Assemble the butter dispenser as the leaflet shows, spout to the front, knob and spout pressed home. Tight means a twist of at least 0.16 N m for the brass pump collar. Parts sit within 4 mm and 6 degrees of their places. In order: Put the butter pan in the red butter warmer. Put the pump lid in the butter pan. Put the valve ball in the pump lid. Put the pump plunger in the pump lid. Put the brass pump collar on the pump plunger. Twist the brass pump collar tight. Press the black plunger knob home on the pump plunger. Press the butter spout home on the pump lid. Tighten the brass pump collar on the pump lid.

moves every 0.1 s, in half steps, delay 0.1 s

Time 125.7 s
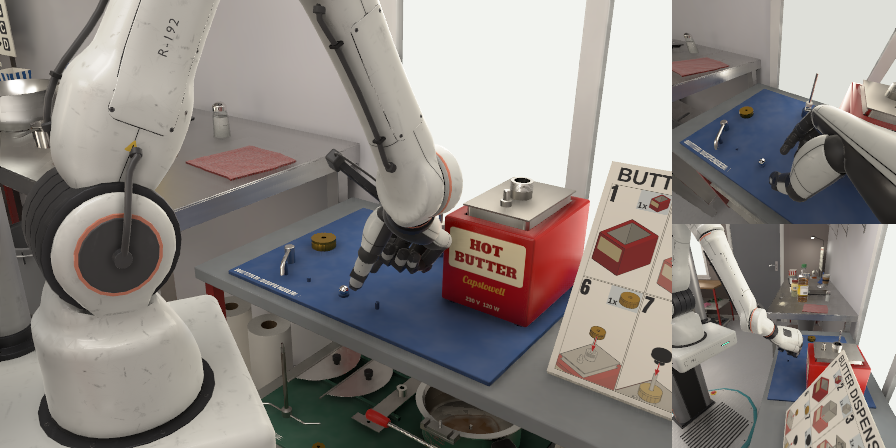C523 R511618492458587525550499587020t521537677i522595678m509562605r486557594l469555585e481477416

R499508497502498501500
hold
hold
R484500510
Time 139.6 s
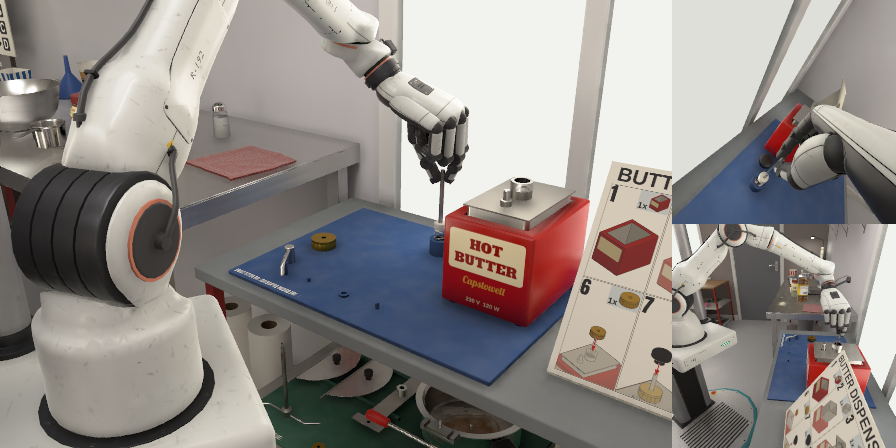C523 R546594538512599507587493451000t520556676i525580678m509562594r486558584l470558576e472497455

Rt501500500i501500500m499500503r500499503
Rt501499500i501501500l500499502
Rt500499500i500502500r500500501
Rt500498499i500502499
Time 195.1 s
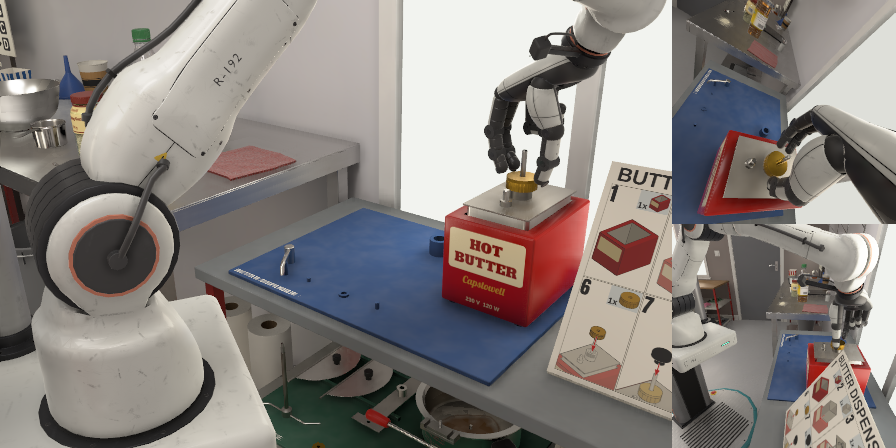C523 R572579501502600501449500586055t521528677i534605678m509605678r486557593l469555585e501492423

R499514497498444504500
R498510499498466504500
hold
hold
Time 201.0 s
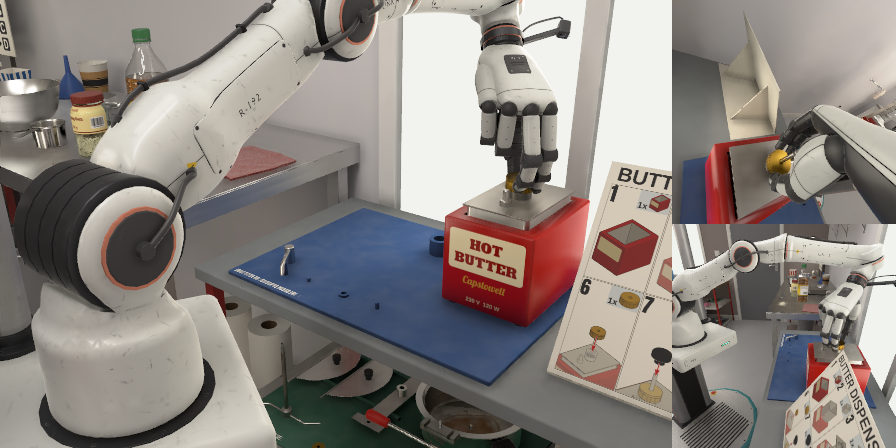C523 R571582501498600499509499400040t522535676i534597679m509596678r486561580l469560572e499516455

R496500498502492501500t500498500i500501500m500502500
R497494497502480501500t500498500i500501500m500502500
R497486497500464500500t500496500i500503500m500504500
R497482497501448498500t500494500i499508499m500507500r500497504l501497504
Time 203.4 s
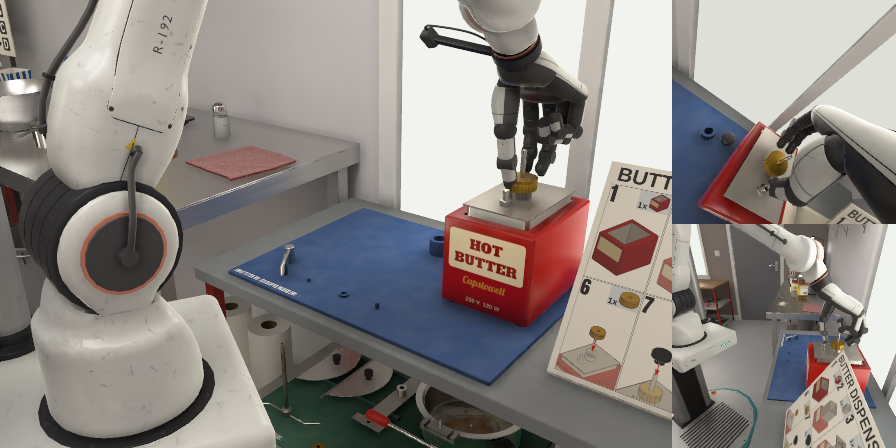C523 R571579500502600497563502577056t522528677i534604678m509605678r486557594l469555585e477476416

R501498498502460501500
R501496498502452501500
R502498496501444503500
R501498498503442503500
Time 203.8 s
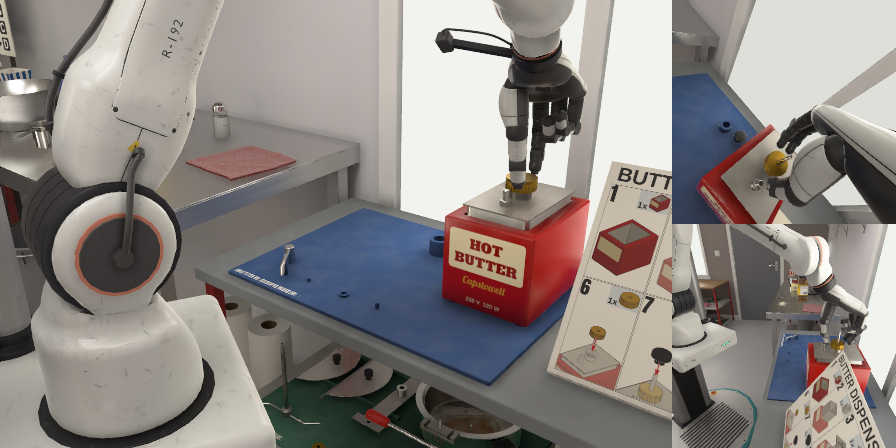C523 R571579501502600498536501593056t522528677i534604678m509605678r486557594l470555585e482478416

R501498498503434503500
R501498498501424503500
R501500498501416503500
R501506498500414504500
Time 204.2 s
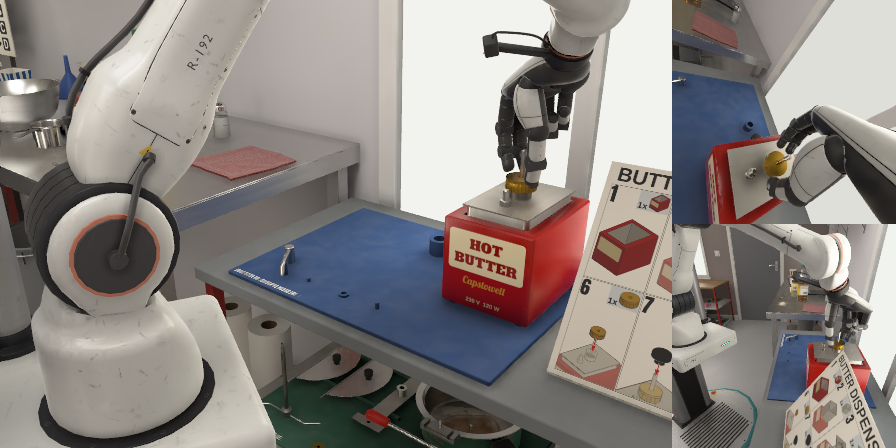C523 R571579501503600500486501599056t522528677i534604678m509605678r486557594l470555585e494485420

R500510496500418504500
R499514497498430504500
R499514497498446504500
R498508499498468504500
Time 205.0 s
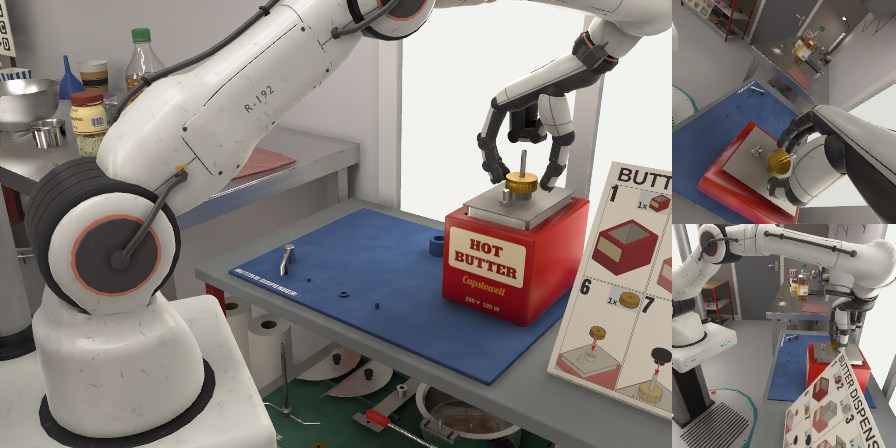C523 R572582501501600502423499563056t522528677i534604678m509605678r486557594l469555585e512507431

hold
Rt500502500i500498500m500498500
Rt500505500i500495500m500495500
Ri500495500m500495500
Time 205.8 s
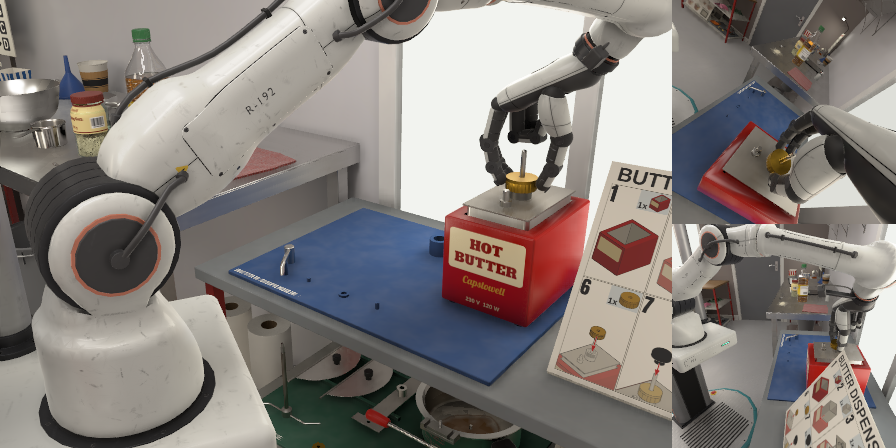C523 R572582501500600501423499563043t522534677i534598678m509598678r486557594l470555585e512508431

Rt500505499i499497499m500497499r500500499l501500499
Rt500512498i499494499m500495498r500500496l501501496
Rt501518496i499491498m500492497
Rt501516496i499491498m500492497r500500496l501501496
R499498497500516500500t501517496i499490498m500490497r500500496l501501496
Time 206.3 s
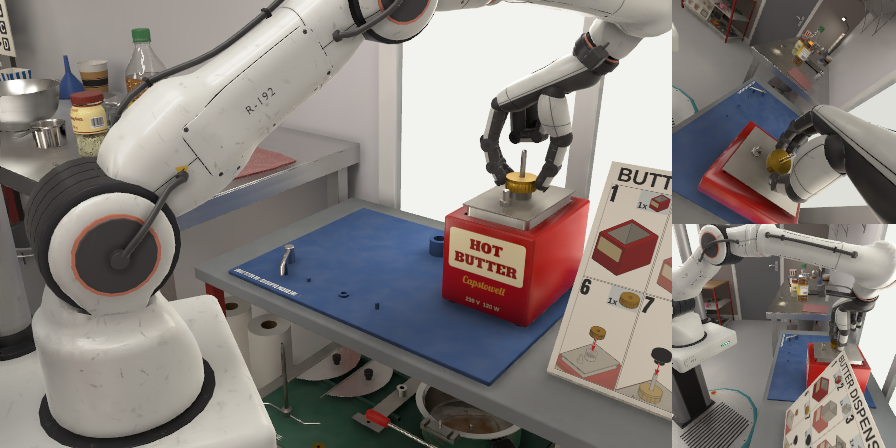C523 R572582501500600501423499563039t522536676i534597678m509596678r486557590l470556581e512508431

R499498497500536500500r500500496
R500498496501556498500m500491497r500501496l500501497
R500498496501572498500r500501496l500501497
R498496495502580496500
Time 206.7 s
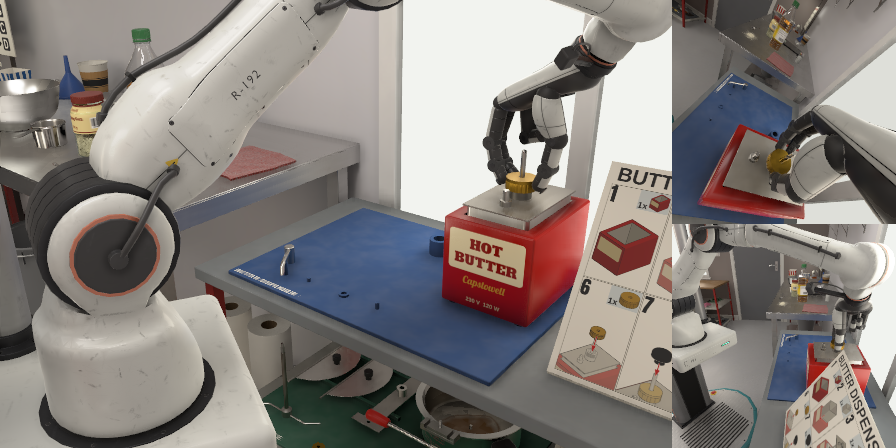C523 R572582501500600500446500584039t521536676i534596678m509596678r486557585l470557577e507500427

R498498495502584496500t502517496r499501497l500501497
R498498495502586496500
R498496495502578496500r499502498l500501498
R498496495502564496500
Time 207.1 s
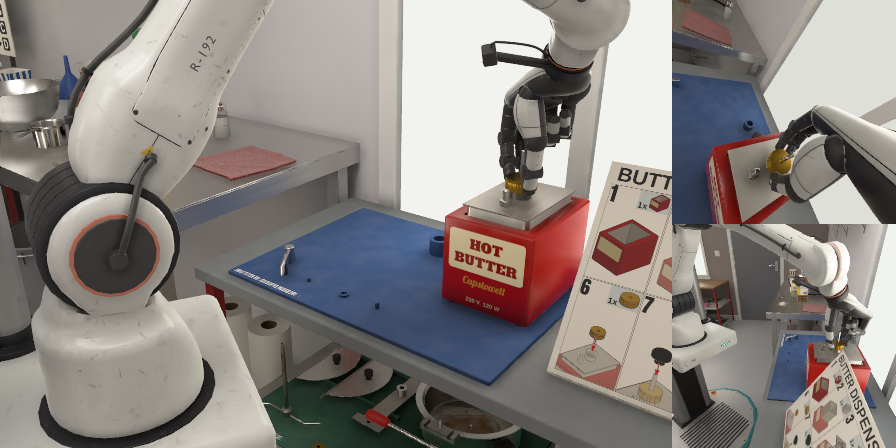C523 R571582501500600500506500600039t521536676i534596678m509596678r486558581l469559573e493484419

R498498495502556496500
R498498495500554496500t503517496r500502498l500500499
R497498497499546497500
R499498497499540497500
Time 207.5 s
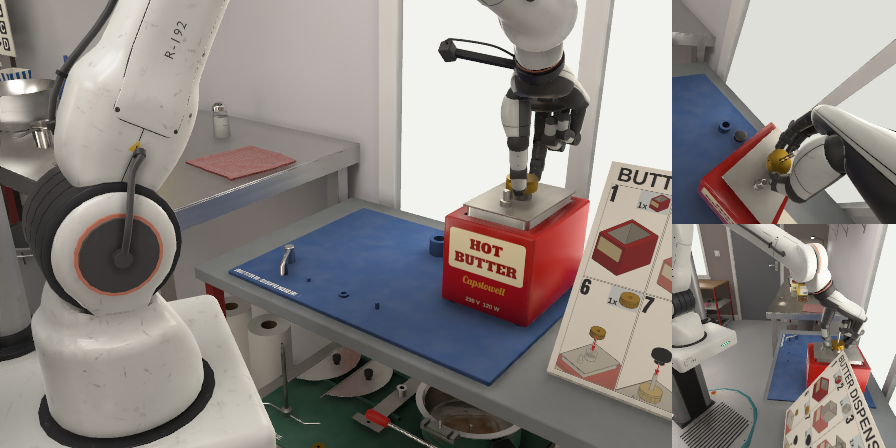C523 R571582500500600500547500588039t522536676i534596678m509596678r486561580l469559572e482478416

R499498497499536497500
R497498497499534497500
R497498497499534497500
R497498497499536497500
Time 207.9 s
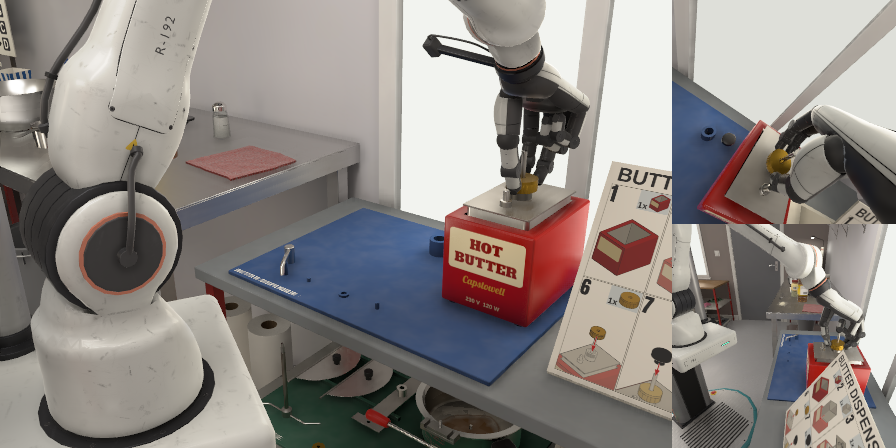C523 R571582500500600500567500575038t520536676i535596678m509596678r486561579l469559572e477476416

R496498498498536499500
R498498499498536499500
R496498498498536499500
R496498498498536499500
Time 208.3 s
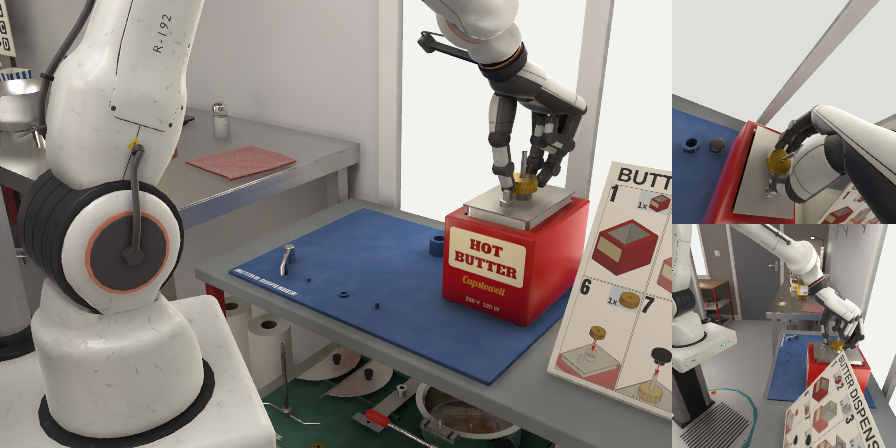C523 R571583500500600499586500551039t522536676i535596678m509595678r486561579l469559572e475475417

R496498498498536499500
R496498498498540499500
R498498499498556499500
R496498498498570499500
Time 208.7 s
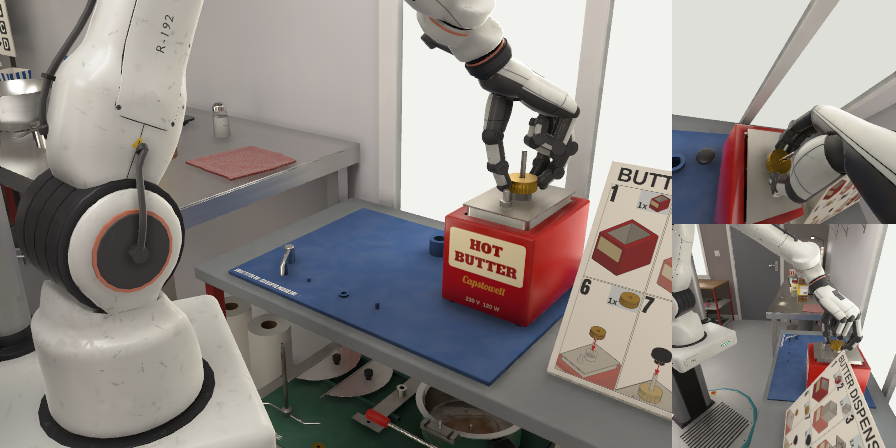C523 R571583500500600499597500523039t522536676i535596678m509595678r486561579l469559572e474476420

R496498498498578499500
R497498501498582499500
R497498501497586501500
R497498501497586501500t504517496i498490497
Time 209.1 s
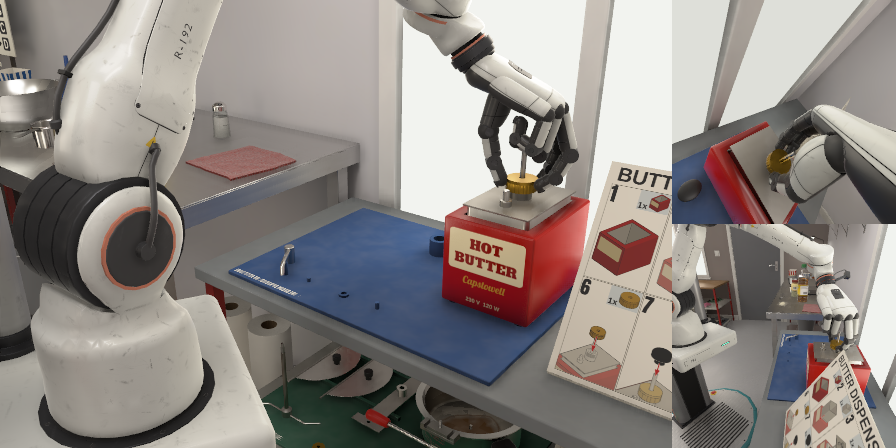C523 R571583500500600499593499464039t521536676i535596678m509595678r486561579l469559572e477481430

R497498501497584501500
R496498498497582501500
R496498498499576502500
R496498498498572504500t508517496i498491498m499491497
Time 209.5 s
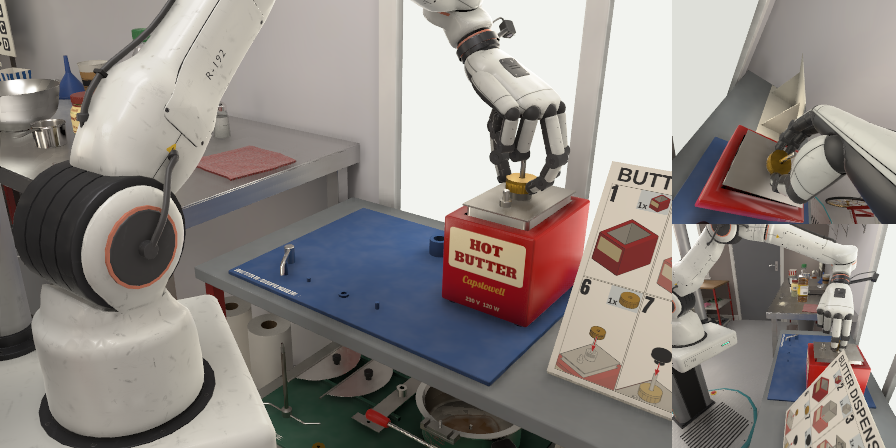C523 R571582501500600499555499417039t519536676i535595678m509596678r486561579l469559572e486494444

R496500498498566504500
R500502500499556502500
R498506499501540503500t510517497m500495499
R498506499501520503500
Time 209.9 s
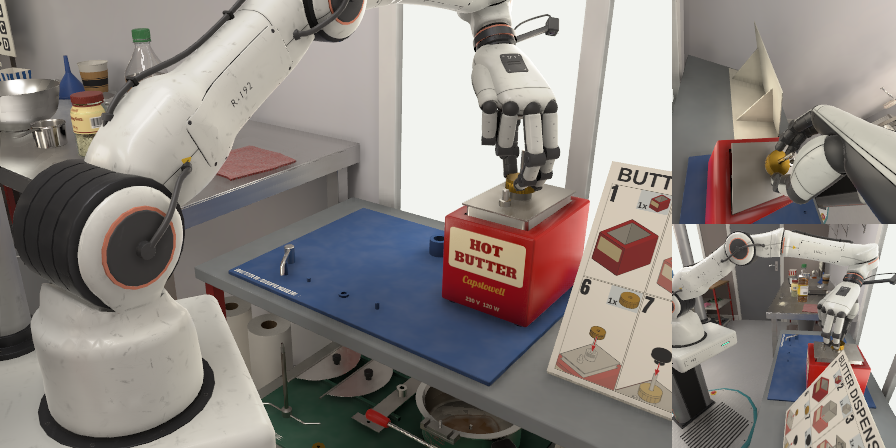C523 R571581501500600498514498401037t518537676i535595678m509594677r486561579l469559572e496511453

Rt513517497i497491498m500493498
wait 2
Rt507509499i499495499m500496499
Rt500501500i501500500m499500500
Rt500499500i500501500m500501500
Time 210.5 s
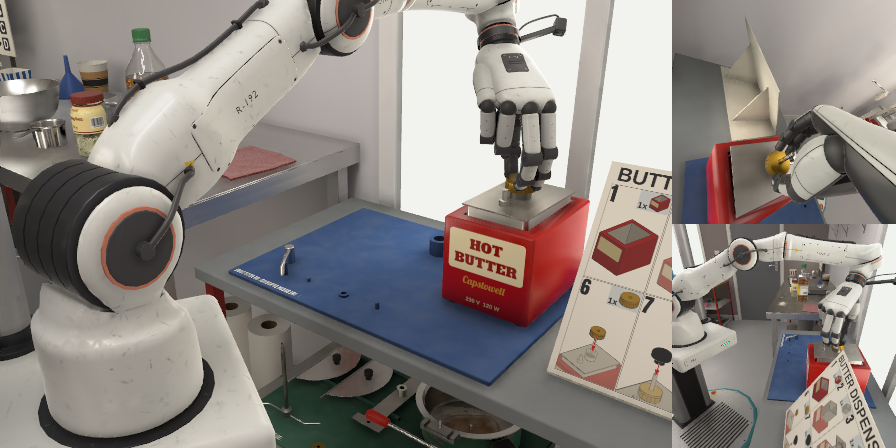C523 R571581501500600498510498401038t516536676i535595678m509595678r486561579l469559572e498515455

Rt501499500i500502500m500502500
Rt501498500i500502500m500502500
Rt501498500i500502500m500503500
Rt503492500i499508500m500508500r500498505l501498505
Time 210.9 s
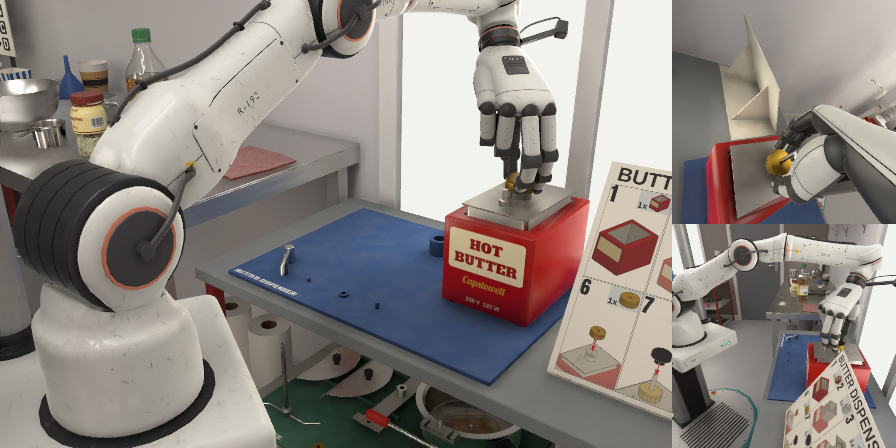C523 R571582501499600498509499400043t516534676i535598678m509598678r486561579l469559572e498515455

R497498497t504494500i499508500l500498504
Ri499505500r500498510l501498508
Rt502500500i499500500r500498507l501499504
Rr500500505
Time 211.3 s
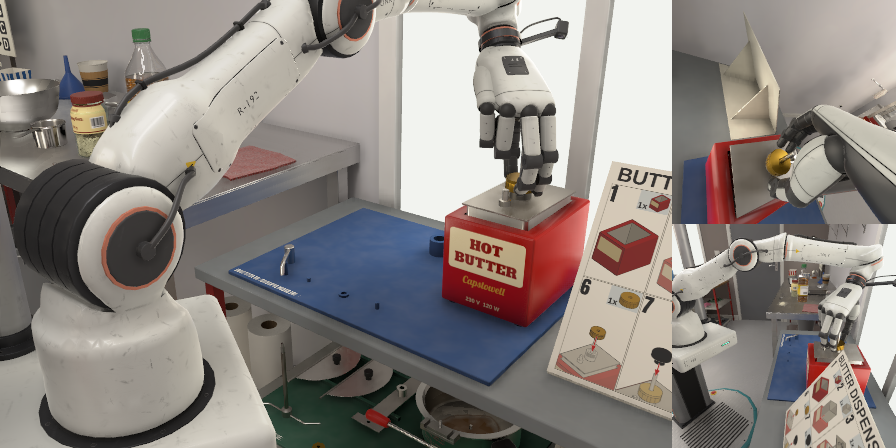C523 R571582501499600499509499400057t520527676i534606678m509605678r486559586l469557577e498515455

Rr500500503l500500502
Rr500500503
Rl500500502
Rr500499502l501500502
R497488497t501499500i500501500m500501500l501500502
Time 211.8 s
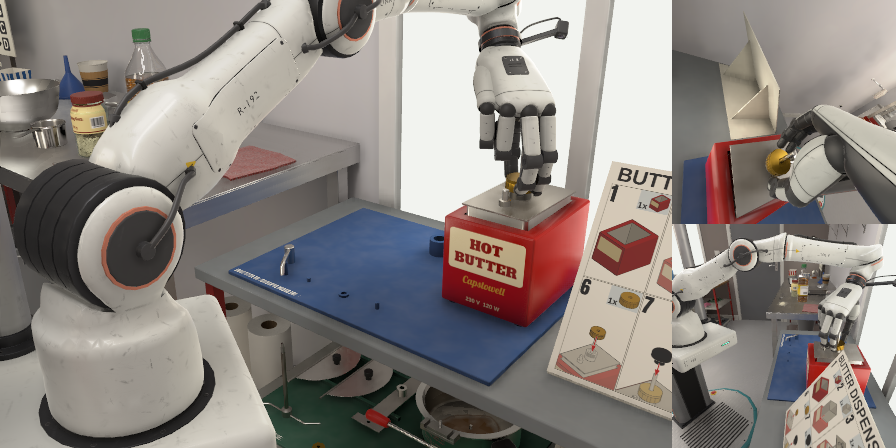C523 R571582501499600499509499400056t521528676i533605678m509605678r486558593l469556582e498515455

R497468497501498503500
R499448497500486504500l500499501
R501434498498468508500
R496434505498456510500
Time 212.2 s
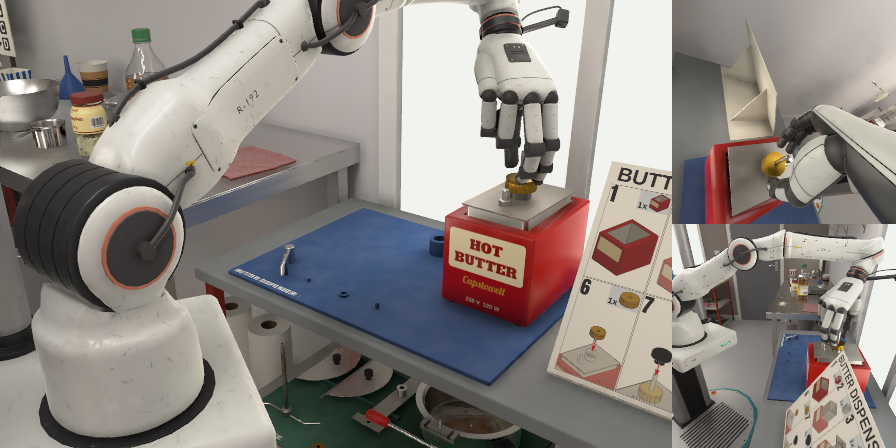C523 R571576501497600499513499401058t521527676i533606678m509606678r486557594l470556584e498514454

R493444515498448510500
R486462531496446509500
R480480548492446507500
R475492559492448507500
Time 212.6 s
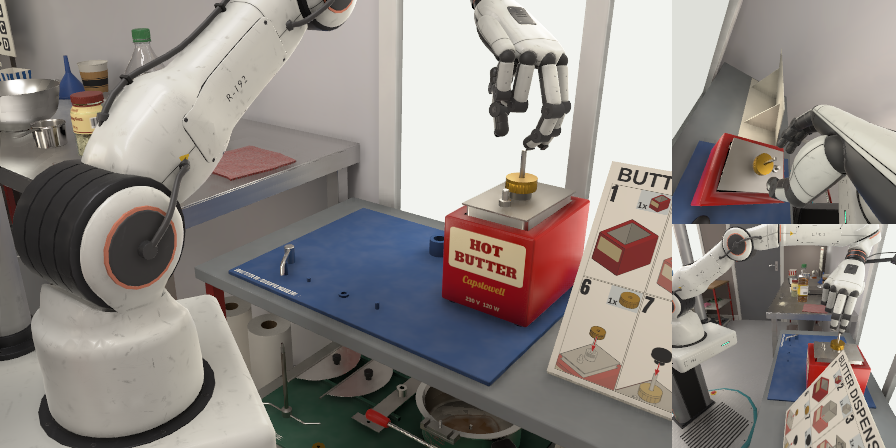C523 R569565505490599494549500413058t521527676i533606678m509606678r486557594l469555584e493507453

R472498566492446507500
R472502564493446506500
R474506561494446504500
R477512553494446504500
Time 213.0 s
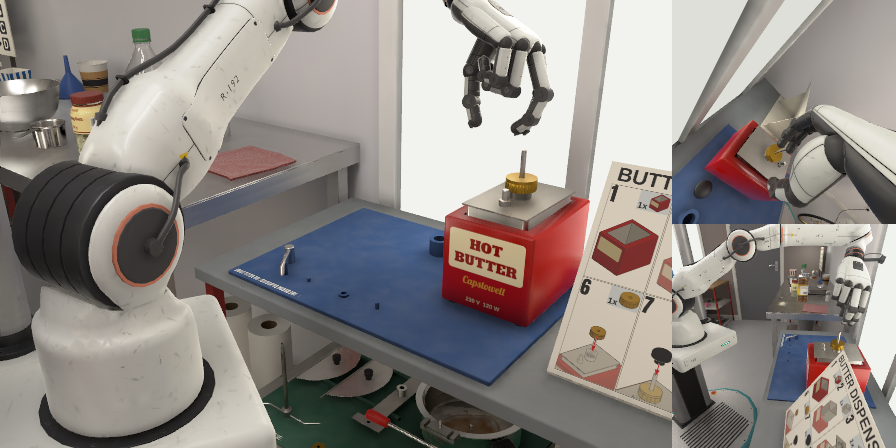C523 R563564518488598482580498439058t521527676i533606678m509606678r486557594l469555584e487508457

R478520547492446503500
R479530541493446501500
R483538532494448499500
R487544523494448499500
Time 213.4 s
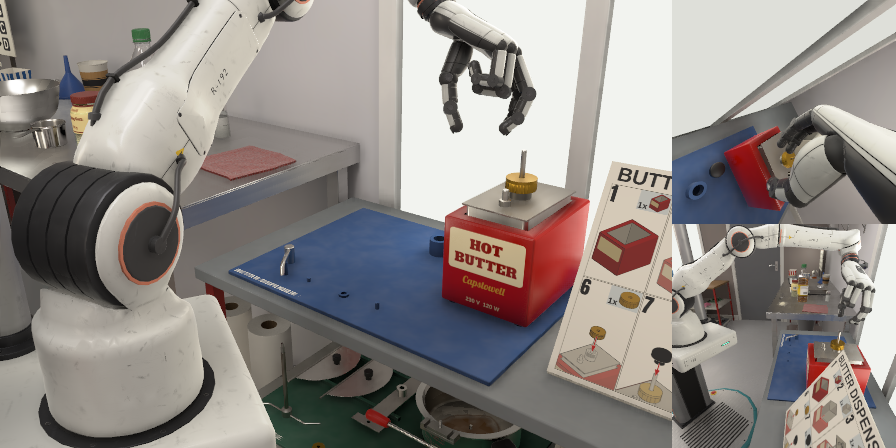C523 R559569528495595470597498477058t521527676i533606678m509606678r486557594l469555584e482504458

R489554515493446497500
R490562507494446495500
R490570502494446495500
R492570498493448497500
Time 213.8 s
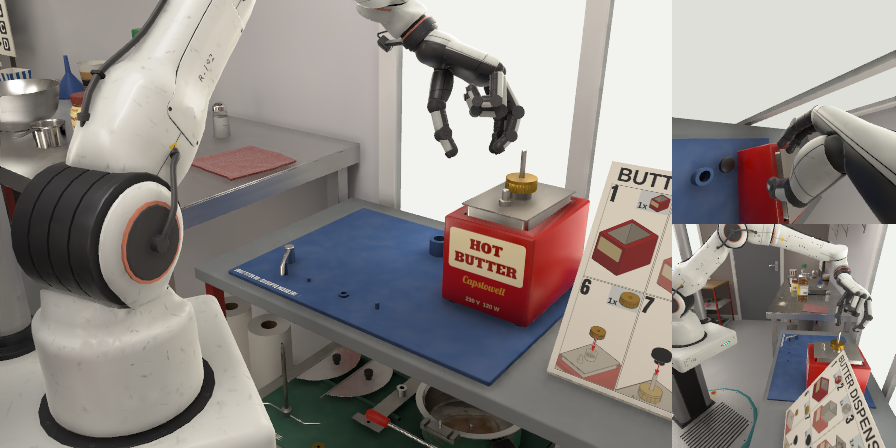C523 R558580531510592463598497518058t521527676i533606678m509606678r486557594l469555584e477497453

R493572497491446496500
R493572497492446494500
R493572497494446495500
R494570495493448497500
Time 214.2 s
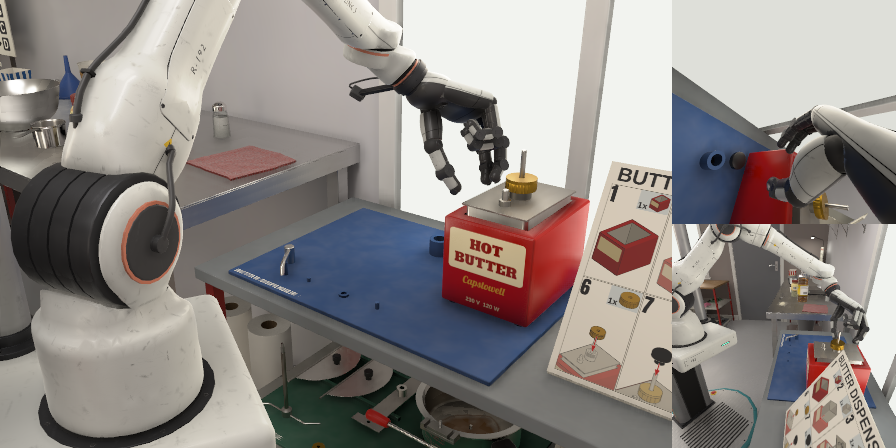C523 R558596531528588462583497556058t521527676i533606678m509606678r486557594l469555584e475492449

R494568493493450497500
R494560495495456497500
R494546495496466500500
R495528496497480501500
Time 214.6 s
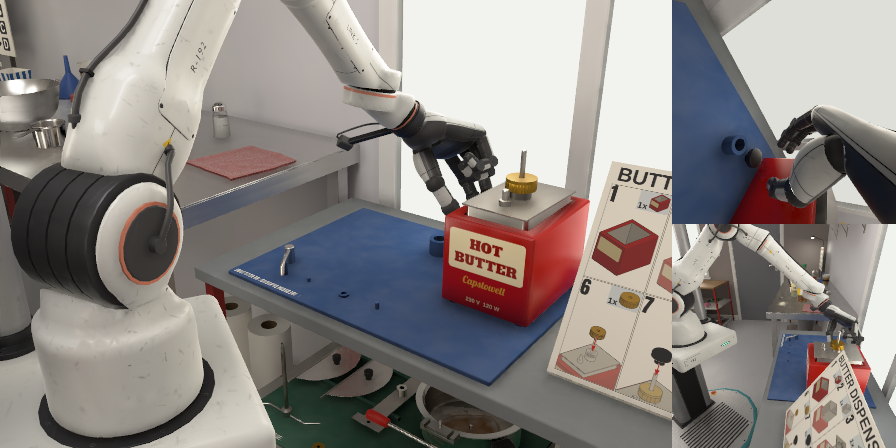C523 R558610531544584469557500582058t521527676i533606678m509606678r486557594l469555584e476491447

R500512496502492501500
R500502496502498501500
hold
hold
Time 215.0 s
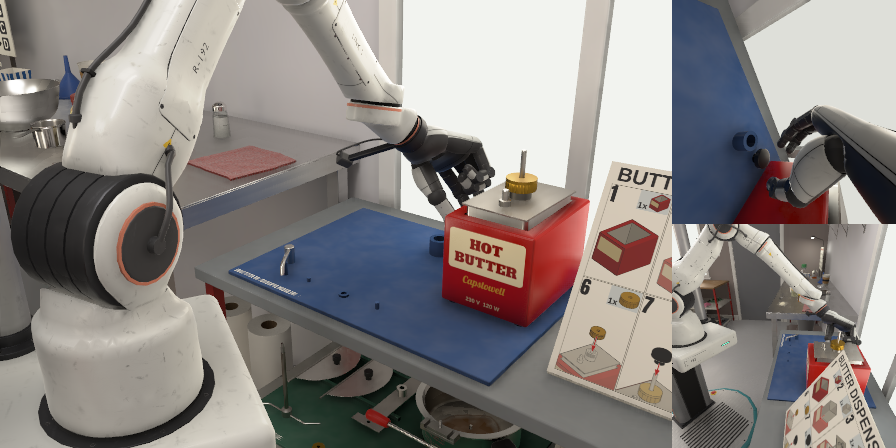C523 R558614531547584472549502587058t521527676i533606678m509606678r486557594l469555584e477492447

R498514504
R499530506
R502542505
R505540503
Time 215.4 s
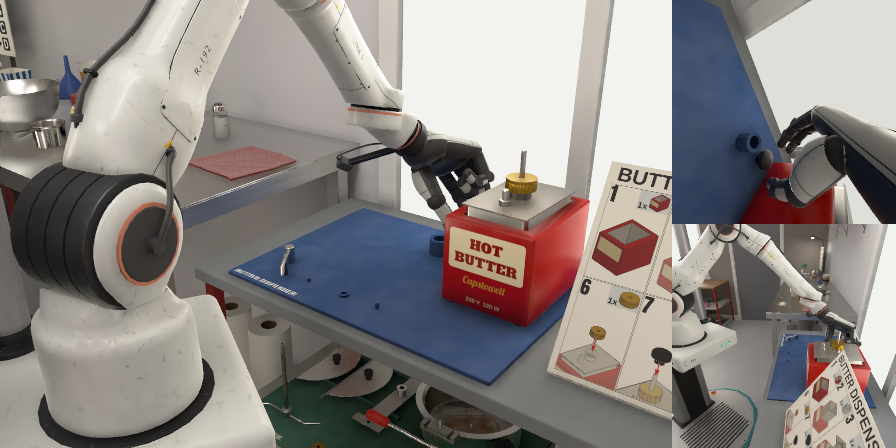C523 R558617532546584472549502587058t521527676i533606678m509606678r486557594l469555584e478494449

R505536498
R504526495
R503512495
hold
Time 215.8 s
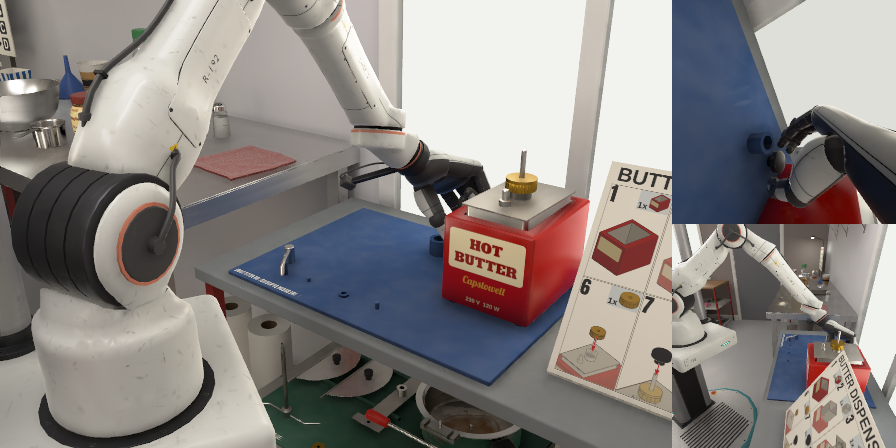C523 R559625532546584472549502587058t521527676i533606678m509606678r486557594l469555584e481498452

hold
hold
hold
Rt500502500i500498500m500497500
Rt500504500i500495500m500495500
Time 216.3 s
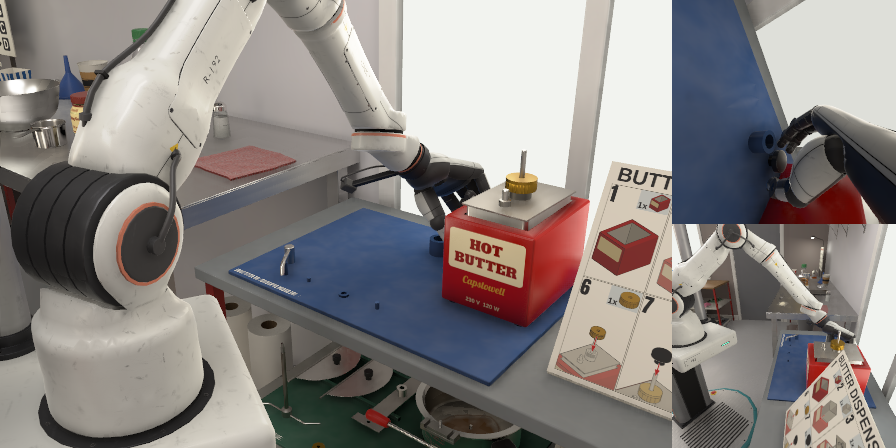C523 R559626532546584473549501587058t521527676i533606678m509606678r486557594l469555584e481498452

Rt500504500m500495500
Rt500504500i500495500m500495500
Rt500503500i500495500m500495500
Rt500503500i500495500m500495500
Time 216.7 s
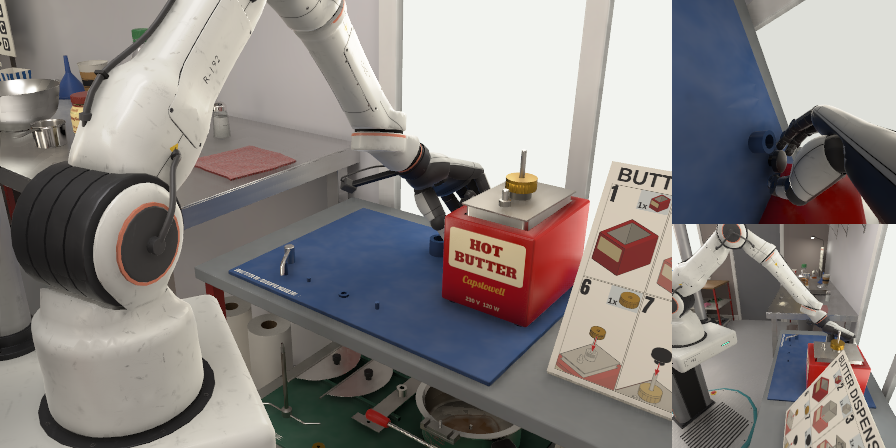C523 R559626532546584473549501587047t522532676i533600678m509600678r486557594l469555584e481498452

Rt500503500i500495500m500495500
Rt500503500i500495500m500495500
Rt500504500i500495500m500495500
Ri500499500m500495500
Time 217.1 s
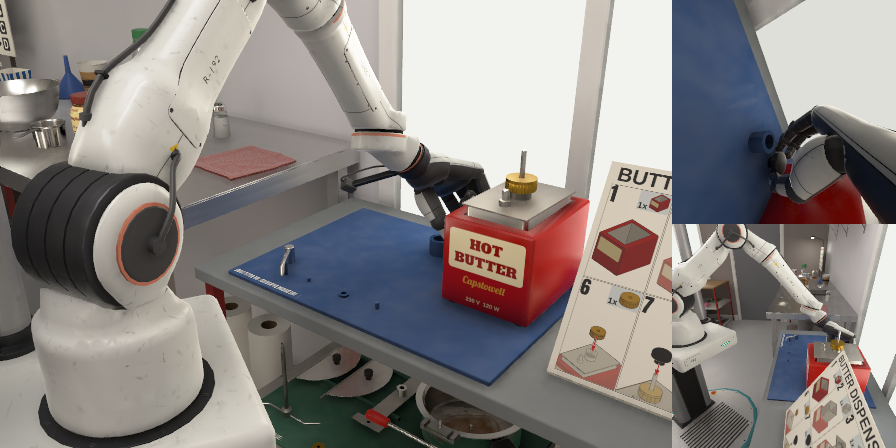C523 R559626532546584473549501587037t522535676i533594678m509593678r486557594l469555584e481498452

Rt500499500m500495500
Rt500505499i500496499m500498499l501500500
Rt501517497i499491498m500494497r500501497l501501498
Rt501523494i499489497m500492496r500500496l501501496
